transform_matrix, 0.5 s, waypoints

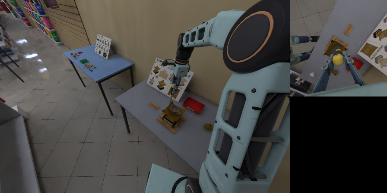R 519 152 317, -1 0 -100, 93 38 -1, 31. Base. Camera -4 162 749, 66 23 -72, 34 -94 0
matrix: -0.375 0.927 -0.008 0.519 0.927 0.375 -0.002 0.152 0.002 -0.008 -1.000 0.317; gripper: 0.031
base: 0.000 0.000 0.000

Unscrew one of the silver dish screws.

matrix: 0.444 0.896 -0.004 0.518 0.896 -0.444 -0.003 0.150 -0.005 -0.002 -1.000 0.310; gripper: 0.021
